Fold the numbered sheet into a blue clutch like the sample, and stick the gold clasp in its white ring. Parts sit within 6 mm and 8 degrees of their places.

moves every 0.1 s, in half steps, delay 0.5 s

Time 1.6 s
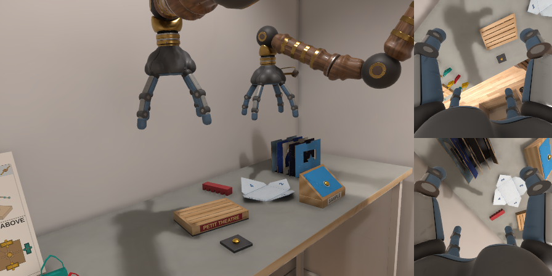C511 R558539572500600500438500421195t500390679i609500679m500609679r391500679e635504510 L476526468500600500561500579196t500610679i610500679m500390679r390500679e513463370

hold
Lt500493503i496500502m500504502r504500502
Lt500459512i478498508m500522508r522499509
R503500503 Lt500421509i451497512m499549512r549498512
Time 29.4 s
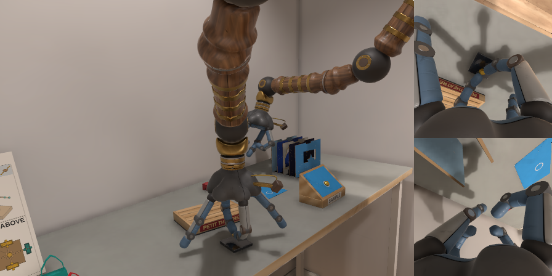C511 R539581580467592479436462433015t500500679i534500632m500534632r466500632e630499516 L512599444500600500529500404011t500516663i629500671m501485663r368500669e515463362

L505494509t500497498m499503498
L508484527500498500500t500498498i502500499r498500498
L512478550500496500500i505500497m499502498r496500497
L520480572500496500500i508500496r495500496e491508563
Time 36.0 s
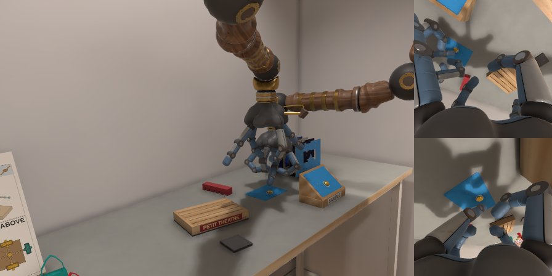C511 R551595531481592466452461421015t500500679i534500632m500534632r466500632e649512495 L543567501499600503548503413036t500527663i645500659m500472663r354500657e514464405

R503528500
R503524500
R503520497500500500500
R503514497t500492505
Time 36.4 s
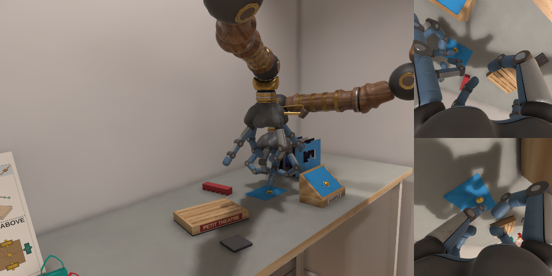C511 R551598531481592466451461422015t500500679i534500632m500534632r466500632e648512495 L543567501499600503548503413036t500527663i645500659m500472663r354500657e514464405

hold
hold
R503492497t500488507 Lt500503500m500497500
R503474497t500486508 Lt500508503m500492504
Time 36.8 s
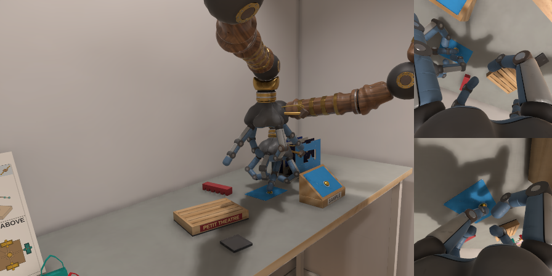C511 R551603531481592466452461422006t500509673i534500632m500534632r466500632e647512496 L543567501499600503548503413036t500527663i645500659m500472663r354500657e514464405

R503460497t500486508 Lt500511507m500489508
R504448499 Lt500510508
R510442515t500501499 L503498500t500505505
R516442531t500505497 L503498500t500504504
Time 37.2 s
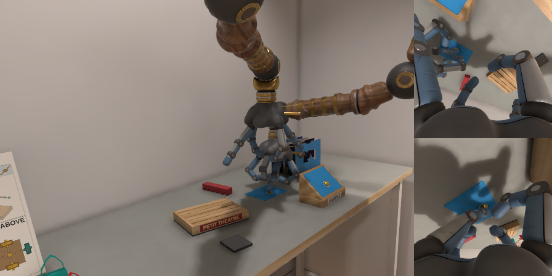C511 R551602531481592466452461422008t500507675i534500632m500534632r466500632e647512496 L543567501499600503548503413037t500528663i645500659m500471663r354500657e514464405

R525444547t500505497 Lt500501500
R530446556500498497500e482494513
R526456551 Lt500498498
R521470540 Lt500499499
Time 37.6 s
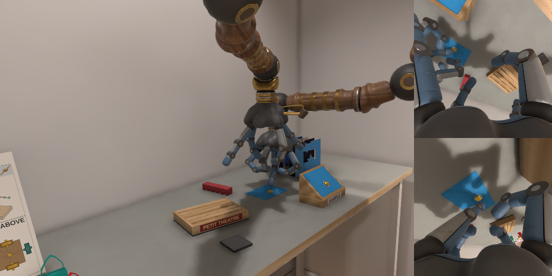C511 R552592532481592466451461422020t500495682i534500632m500534632r466500632e650513495 L543567501499600503548503413059t500540671i645500659m500461670r354500657e514464405

R515486524t500501500
hold
hold
hold
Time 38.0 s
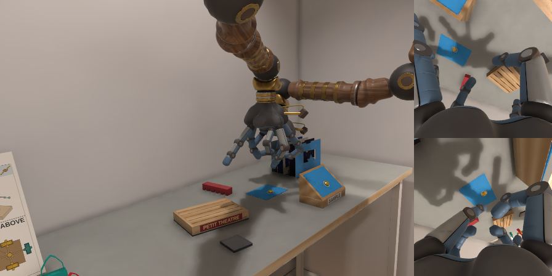C511 R557581543481592466452462421016t500499679i534500632m500534632r466500632e649512497 L543567501499600503548503413060t500540671i645500659m500461671r354500657e514464405

hold
hold
R499498498
L503500500
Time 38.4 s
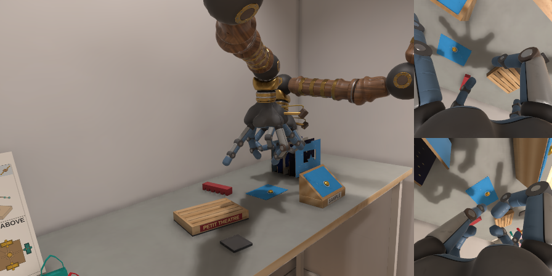C511 R559579546482592466452462421015t500500679i534500632m500534632r466500632e648512498 L543567501499600503548503413060t500540670i645500659m500461671r354500657e514464405

hold
hold
L502498499
hold
hold
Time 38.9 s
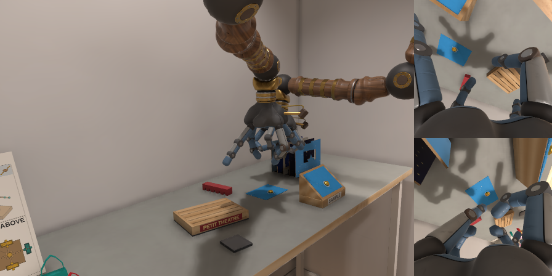C511 R559579546482592466452462421015t500500679i534500632m500534632r466500632e648512498 L543567501499600503548503413060t500540670i645500659m500461671r354500657e514464405

hold
hold
hold
hold
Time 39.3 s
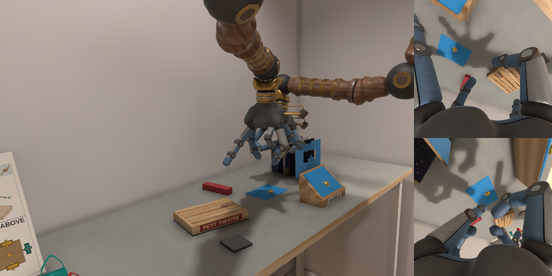C511 R559579546482592466451462421015t500500679i534500632m500534632r466500632e648512498 L543567502499600503548503413060t500540670i645500659m500461671r354500657e514464405

hold
hold
hold
hold
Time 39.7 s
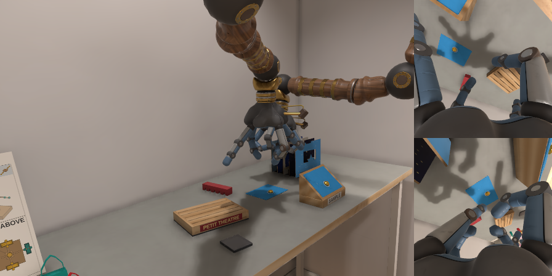C511 R559579546482592466451462421015t500500679i534500632m500534632r466500632e648512498 L543567501499600503548503413060t500540670i645500659m500461671r354500657e514464405

done
